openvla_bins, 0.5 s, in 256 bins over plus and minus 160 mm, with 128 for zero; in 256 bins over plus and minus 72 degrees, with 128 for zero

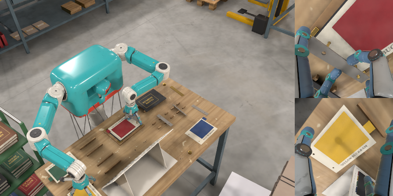R -332 469 1535, -2 65 76, 71 -52 47, 126, tips 0 -73 123, 94 0 111, 0 72 123, -96 0 108. L -97 126 1931, 5 70 71, -69 54 -49, 18, tips 0 16 111, 78 0 120, 0 -15 111, -78 0 121. Base. Camera 1494, -4 -71 -71

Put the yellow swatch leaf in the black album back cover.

128 128 128 128 128 128 254 128 128 128 128 128 128 128 128 128 128 128 128 128 126 127 133 124 132 6 128 128 128 128 128 128 128 128 128 128 128 128 128 128 128
